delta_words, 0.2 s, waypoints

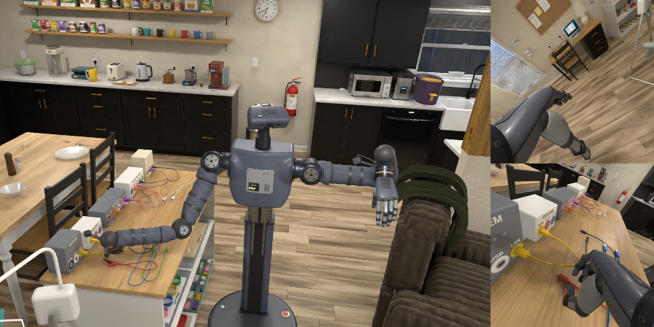R -591 1143 1406, -29 96 5, 12 -1 99, 9, tips 18 30 107, 18 64 108, 6 43 74, -10 40 66, -22 39 60. L 511 726 1179, 0 100 0, 12 0 99, 96, tips 15 12 123, 21 -106 124, 4 -106 125, -13 -107 122, -28 -104 102. Base. Camera 1198, 2 42 91, 100 -4 0

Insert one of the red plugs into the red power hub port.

R left 18 down 22 tipnear 1 open 1t500500500i500500500m500500500r500500500l500500500 L away 1 B500500500
